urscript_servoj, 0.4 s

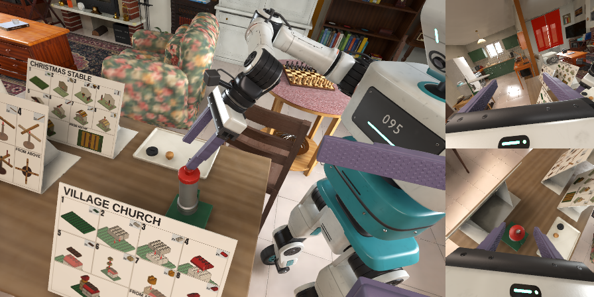R joints 106 33 -95 107 -107 83 74, 547 -120 318, 51 -4 -86, 1 -100 5, 78. L joints 50 61 1 130 -108 64 14, 493 238 609, 88 -47 -7, -47 -86 -19, 128. Torso joints 402. Base. Camera 610 307 727, -24 -70 -67, -97 21 13
servoj([1.8480, 0.5733, -1.6629, 1.8706, -1.8611, 1.4524, 1.2986]) # right
rq_move(99) # right
servoj([0.8656, 1.0711, 0.0128, 2.2694, -1.8804, 1.1244, 0.2365]) # left
rq_move(0) # left
set_torso([0.402])
set_base([0.000, 0.000, 0.0000])

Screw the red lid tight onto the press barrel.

servoj([1.8272, 0.5041, -1.6104, 1.5859, -1.5809, 1.5337, 0.9481]) # right
servoj([0.8671, 1.0711, 0.0115, 2.2692, -1.8803, 1.1249, 0.2367]) # left
set_base([0.000, 0.000, -0.0002])
